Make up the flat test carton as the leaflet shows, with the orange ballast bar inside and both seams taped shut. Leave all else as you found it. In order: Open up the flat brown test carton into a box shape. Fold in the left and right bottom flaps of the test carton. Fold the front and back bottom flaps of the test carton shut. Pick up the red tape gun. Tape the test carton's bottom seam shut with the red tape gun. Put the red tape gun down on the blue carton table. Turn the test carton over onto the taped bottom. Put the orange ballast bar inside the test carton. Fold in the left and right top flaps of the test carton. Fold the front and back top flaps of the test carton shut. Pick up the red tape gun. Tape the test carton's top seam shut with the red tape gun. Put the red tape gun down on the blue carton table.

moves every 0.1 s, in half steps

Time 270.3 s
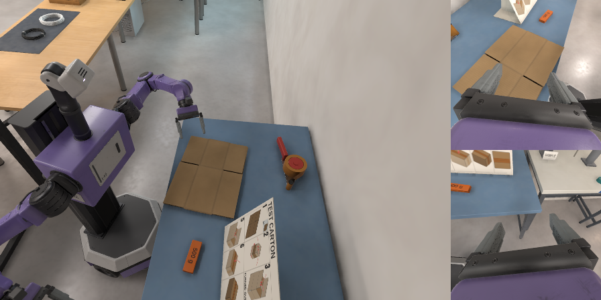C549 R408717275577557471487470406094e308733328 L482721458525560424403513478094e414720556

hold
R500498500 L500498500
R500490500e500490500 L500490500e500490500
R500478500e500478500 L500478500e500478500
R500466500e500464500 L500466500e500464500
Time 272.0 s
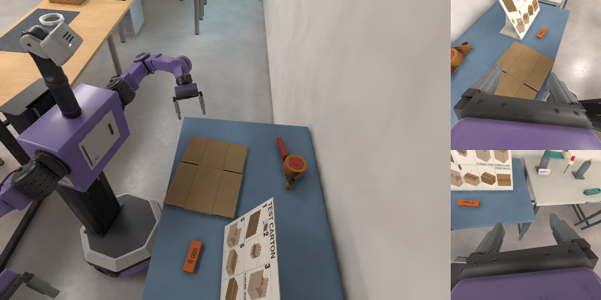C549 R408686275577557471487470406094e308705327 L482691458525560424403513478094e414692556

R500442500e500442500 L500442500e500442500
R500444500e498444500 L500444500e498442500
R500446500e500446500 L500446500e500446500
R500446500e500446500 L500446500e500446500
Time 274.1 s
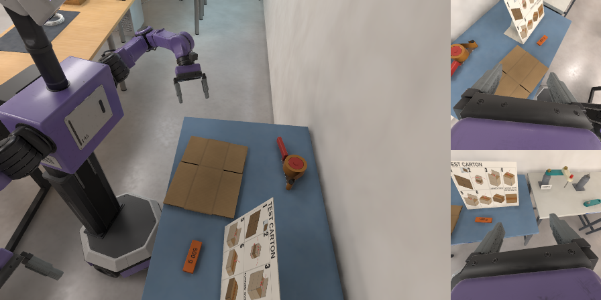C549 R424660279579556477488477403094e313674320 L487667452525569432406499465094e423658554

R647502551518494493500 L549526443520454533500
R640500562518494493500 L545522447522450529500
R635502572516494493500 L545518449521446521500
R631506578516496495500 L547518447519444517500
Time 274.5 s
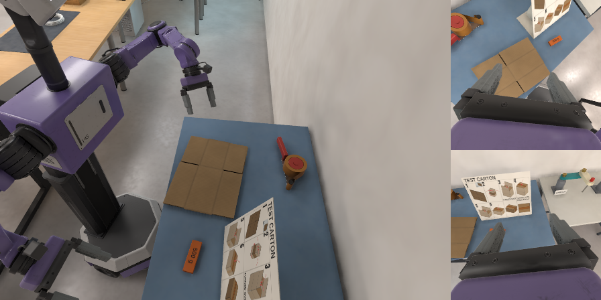C549 R448661290582556485490487401094e326667307 L495671443529581449421490439094e441647546

R629512584514494497500 L549516447517442509500
R624514591514494499500 L549512447514440503500
R616518599512494499500 L549506451512440495500
R609522604512496499500 L547500451509440489500e561452412
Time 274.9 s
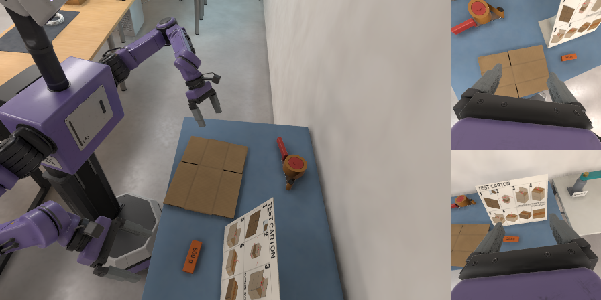C549 R468664305582557492493495400094e342658298 L503674435541585468447494416094e454637533

R603530610510496501500 L547496451505440484500e555458411
R595532606508496502500 L543494453503444480500
R567526578506496502500 L532494466501462484500
L517496483499480490500
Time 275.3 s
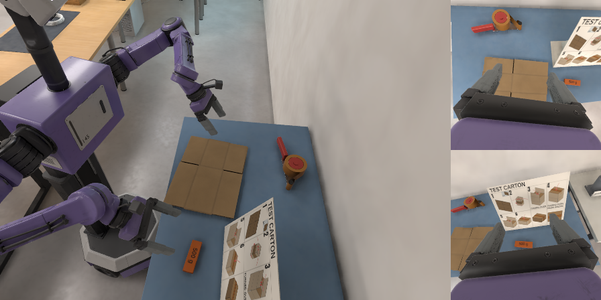C549 R483669321581558496495500400094e359649295 L510673427556582484473500404094e462631519

hold
hold
hold
hold
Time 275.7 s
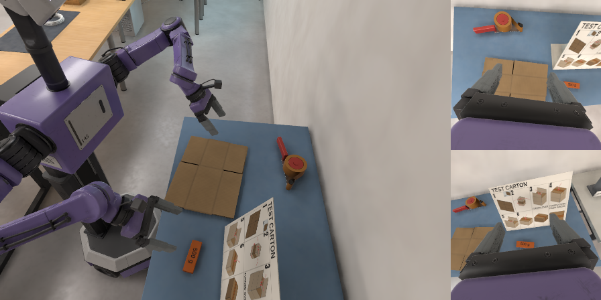C549 R483668322582558497496500400094e360648295 L510673427557581485474500403094e462630518

hold
hold
B501500504
B503500515
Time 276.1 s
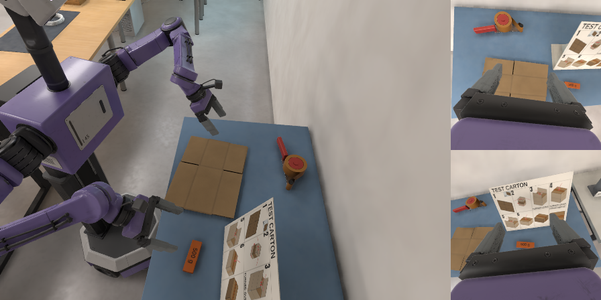C549 R484669322582558497497500400094e361648295 L510673428557581485475500403094e462630518

B507500532
R506502504 B511500548
R508502506 L506502506 B514501560
B516501568
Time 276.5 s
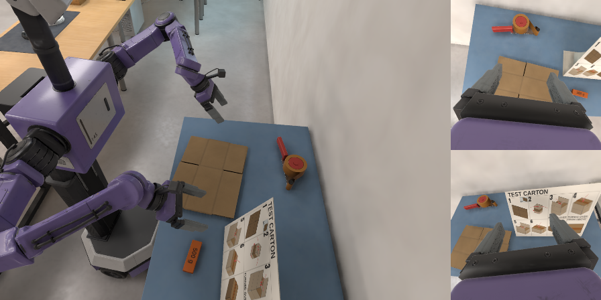C549 R500669336581558507509500400094e382648294 L513673444558581492487500401094e455630528

R502500504 B516501571
B516501570
L496498500 B515501564
R498498500 B512501554
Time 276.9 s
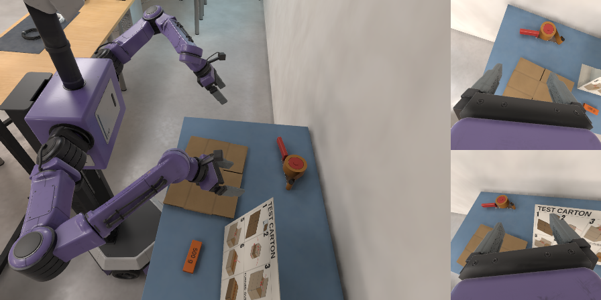C549 R525669367578558525530500405094e416648298 L514673475559581505509500400094e439630543

B509500540
R496498498 B506500524
R496498494 L498498496
R496498492 L500498494
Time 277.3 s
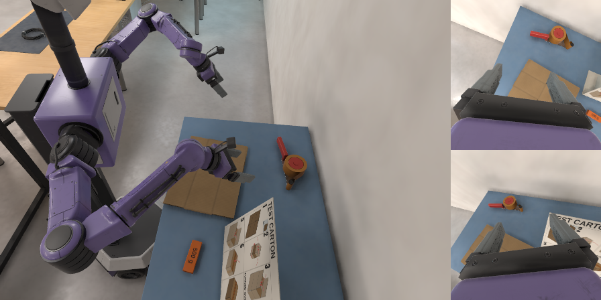C549 R531669376576558530536500407094e429648302 L513673484558581508515500401094e433630548

L500498494
hold
hold
hold
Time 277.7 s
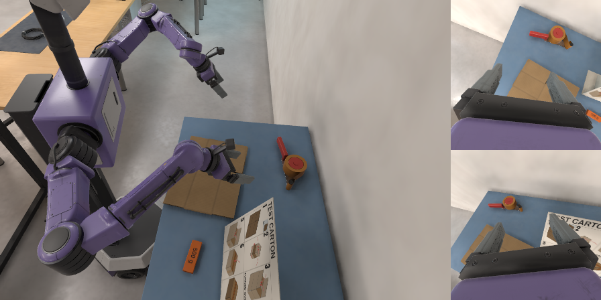C549 R530669375576558530536500407094e429648302 L513673483558581509515500401094e433630547

hold
hold
R479540519513500513500 L471526484509524513500
R460580540524498527500 L444552471518550525500
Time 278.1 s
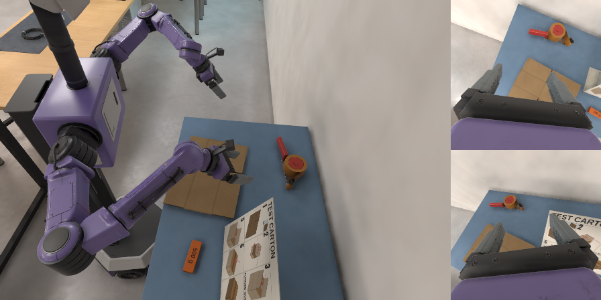C549 R529672377574559532536505407094e429648301 L511675482556583507508503400094e433630547

R443610558534498540500 L422576463524570533500
R436614564539500544500 L417582461524576533500
R430610568543502547500 L419588459522580529500
R428606572545502551460 L425594458522582525460
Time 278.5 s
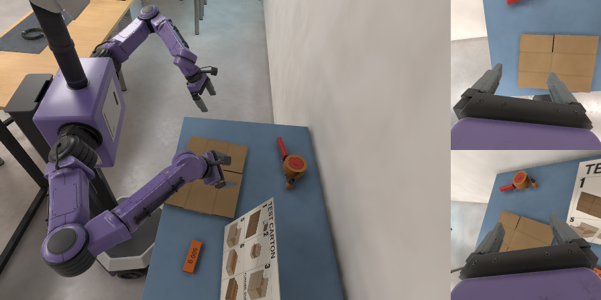C549 R518691388558568546531534411094e429651301 L498689475541591497463514408094e433632548

R433600578547504555460 L433604458521584519460
R439596586548506557460 L439614458521584511460
R456592593542510560460 L443622453522584505467
R470592596534512558460 L445626447522582499500
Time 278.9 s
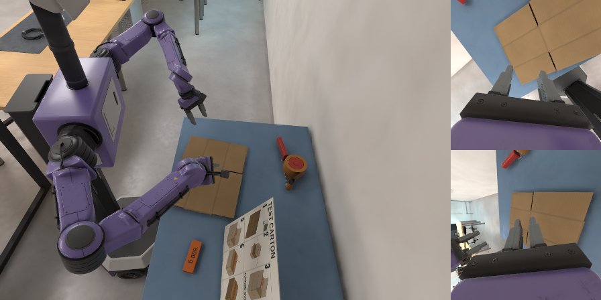C549 R508707402536570562510563423004e434652304 L488708467532594492423521439037e437636547

R486594597517514551482 L440626440524578495500
R496600592501514542500 L436622434526574492500e568530438
R501606588484512531500 L425612426525570490500
R503610584475512522500e610512601 L417602423525568488500
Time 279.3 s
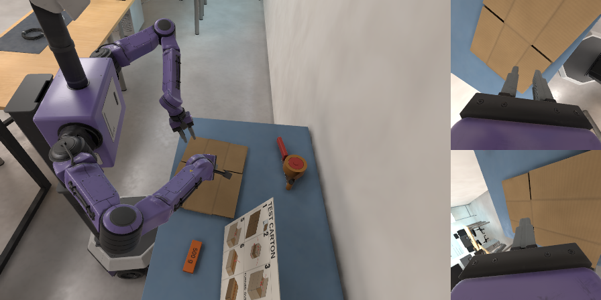C549 R507724418523577559488563423000e452652315 L477729456532594493407531481031e448641537

R503612578469512510500e601516608 L413594421523566489500
R500616570468512504500 L415592425521560487500
R501620554476508499500 L428602438515544489500
R500616536 L445606455508528494500
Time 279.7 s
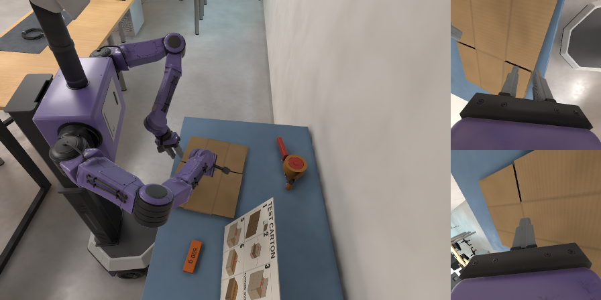C549 R507744429523586545482549415000e467656333 L463746443536593493408537516031e460647517

R501584518494502496500 L468580474
R500544508 L485542489
hold
hold
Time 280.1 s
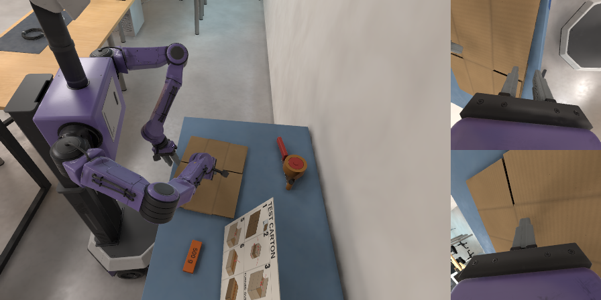C549 R507752430524587544482548414000e470662338 L461753441536593492409537519031e463654510

hold
hold
hold
R502518498 L516522497
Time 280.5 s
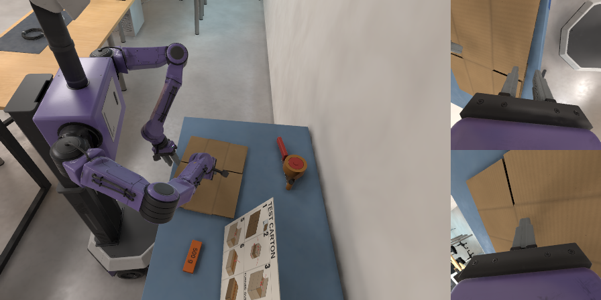C549 R507753430524587544482548414000e470662338 L461753441536593492409537519031e463654510

R500534498 L530540492
R500542498 L536542492
R500536500 L532526492
R502524500500502500500 L524510495
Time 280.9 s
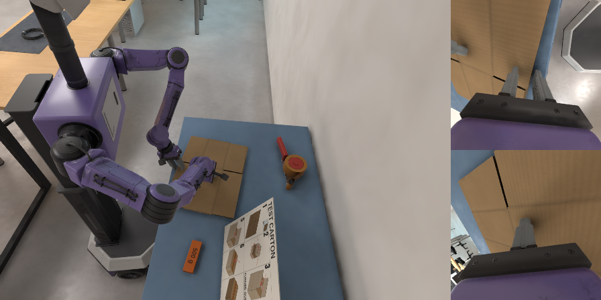C549 R507758430525587544482548414000e470665340 L466759440536593492409537519031e463658509

R500516500 L520500497500500498500
L516480497500500496500
L516462499500500494500
L520446497498500492500
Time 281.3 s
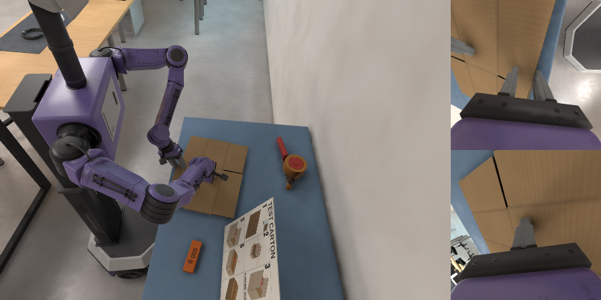C549 R507758430525586544482549415000e470666340 L468756440538592492410539520033e463656509

L524440497498500492500
L532438494
L540440492498500494500e493466518
L549442489
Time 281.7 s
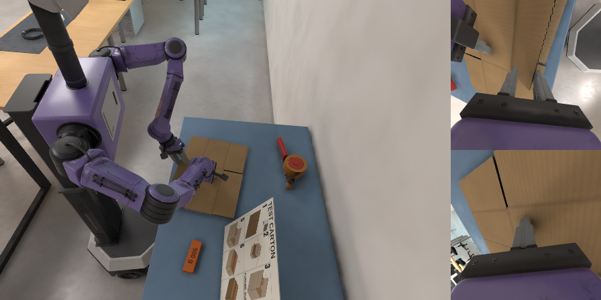C549 R508758430526586544482549415000e470666340 L471746439540591491411541519033e462649511

L559446486
L569454484
L573468484500498500500
L567494486
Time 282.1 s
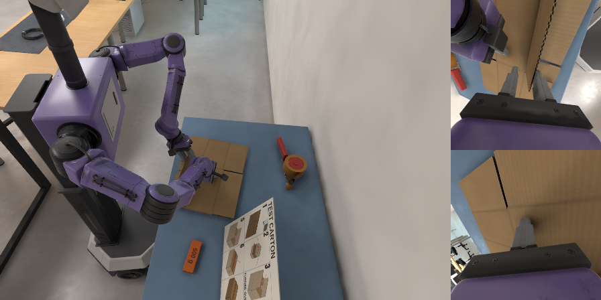C549 R508758430526586544482549415000e470666340 L480739437540591491411541519032e461645513

L559520488500500504500
L542546491
L528562494500500504485
L500564500503500510500
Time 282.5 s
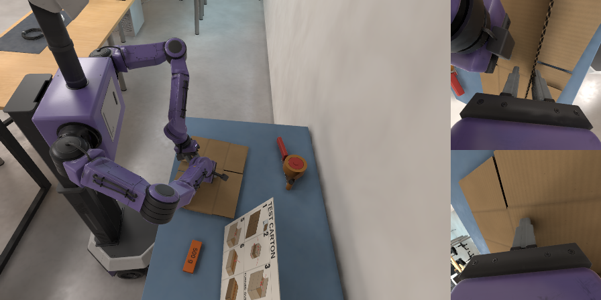C549 R508758430526586544482549415000e470666340 L487745435538592492410539520028e462649511

L482554505505500516500
L480536507505500514500
L490520505502500508482
hold
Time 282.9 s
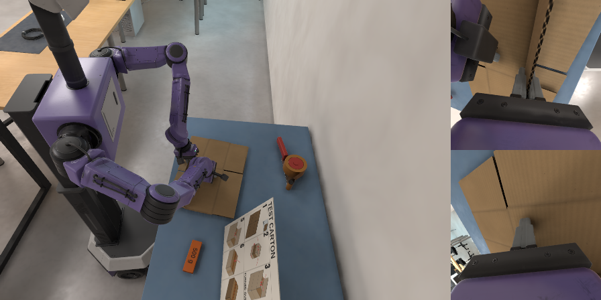C549 R508758430525586544481549415000e470666340 L484751436531595494407532520007e463653509

L500504500
hold
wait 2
R498464500
R500414492500500502514 L502496500500500506500
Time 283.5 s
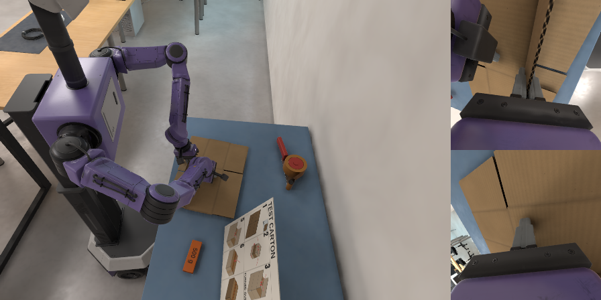C549 R507758430525586543481548415000e470665340 L484751436531595494407532520007e463653509

R507362457500500502510 L506464502505498520500
R515336419500500500517 L512422499508498536500
R516326393 L512386499511498547500
R513324387500498500506 L512372497511500549500
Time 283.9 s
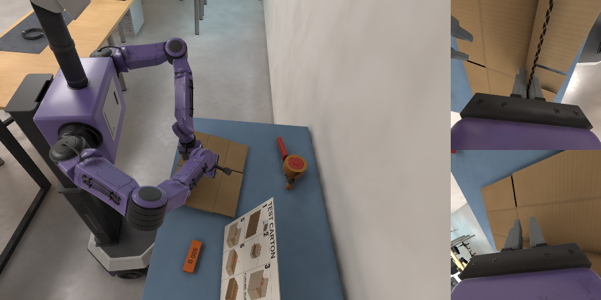C549 R510733420526586543481548415019e463651327 L486742436516599497403516520007e463647510

R507326389 L512368501509496550500
R506330397500498502507 L514370507509492550500
R502336408 L515372515509488552500
R503342422498500502503 L515378519509486554500
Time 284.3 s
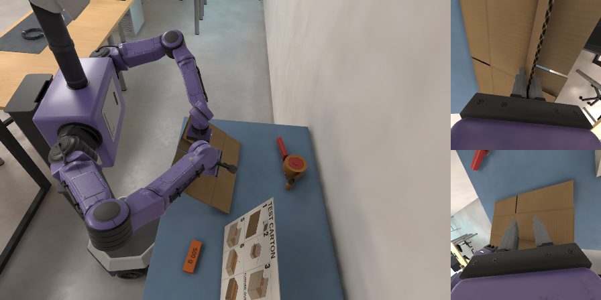C549 R511704402525586544481549415032e447642312 L489720438488599503402488517007e461638508

R509354449490508503500 L517384523507482556500
R519368483482518501500 L520390529505478556500
R530386526468532502500 L520396537503474556500
R538402560458542503503 L521404547501470550500
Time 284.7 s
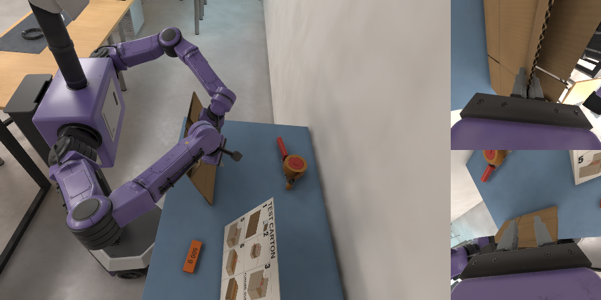C549 R514682396528590534474541413035e445634313 L492701442457590503410457505007e461634503

R541412586452550501500 L521414555498460538500
R542416600452552501500 L524428565497450522500
R541420606452552499500 L522442573499442514500
R533426608452550499500 L523454577498440508500
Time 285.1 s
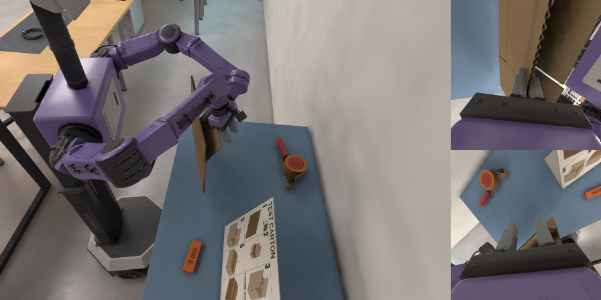C549 R521667411532595499448517416038e458614342 L496689452443581487421442482007e460632508

R519446613460542498500 L521470575498440506500
R503466618468534498500 L522486571498440502500
R483494623 L522500567500440502500
R471514620490510499500 L522506561500442502500
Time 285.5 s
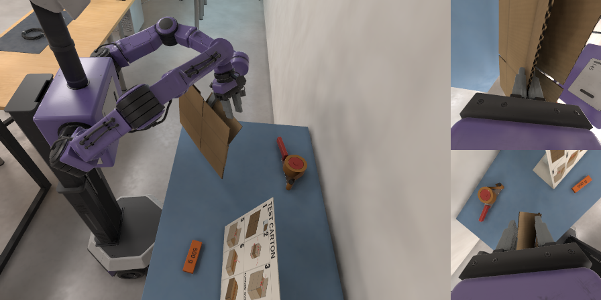C549 R523660428529592474432501427038e460608376 L499685463449580469431440459007e454633524

R473520586 L515506541500460502500
hold
L502500504
hold
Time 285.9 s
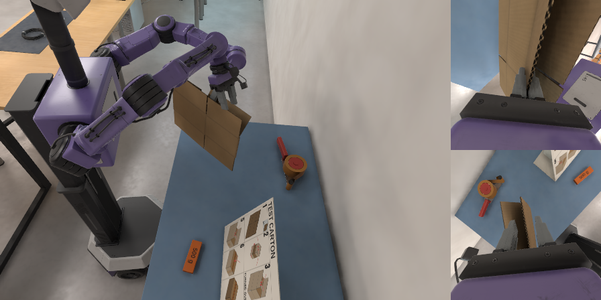C549 R519663442529591471430499429038e460610386 L501686471456580458442440445007e451635530

R502500496502498500500
hold
L498498502500498500500
hold
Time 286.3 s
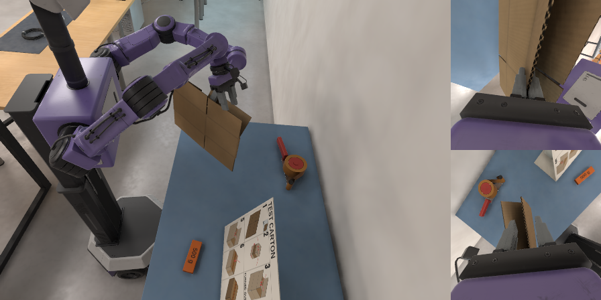C549 R520663442529591472430500429038e460610386 L502686470456580459442440445007e451634530

hold
hold
hold
R500518500 L502496500504502496500
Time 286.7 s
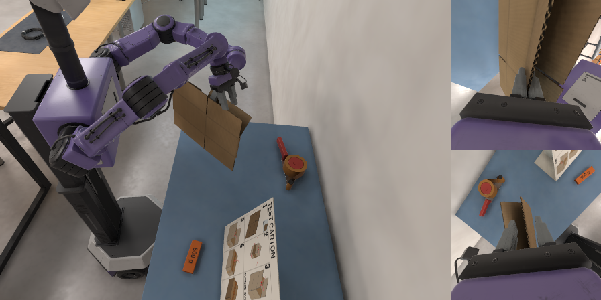C549 R520663442529591472430500428038e460610386 L501686470457580459442440444007e451634531

R500538502 L506492500507502492500
R500560502 L506492498
R500574500 L504494498504500496500
R500582498
